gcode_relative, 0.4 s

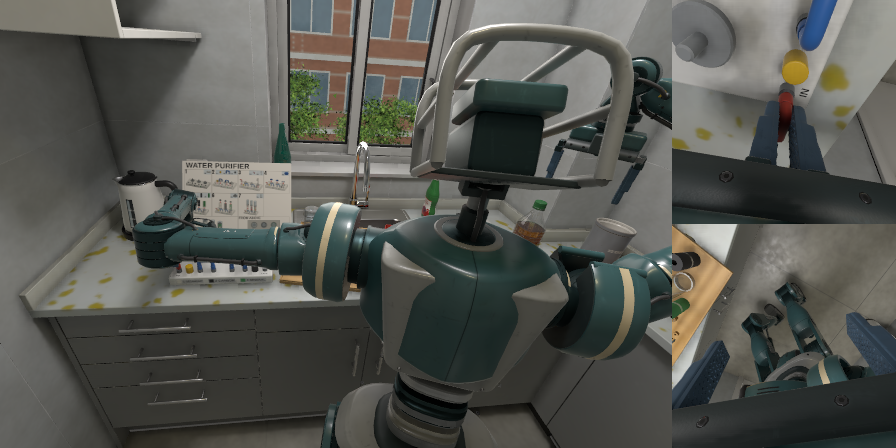R 281 -249 459, 0 0 -100, -48 -88 0, 110. L 222 733 76, -9 23 -97, -93 -36 0, 11. Base. Camera -428 116 686, 85 17 -50, 24 -97 7

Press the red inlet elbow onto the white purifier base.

T2 G91 G1 X-0.8 Y0.6 Z-8.7 A0.0 B0.0 C0.0 S0.0
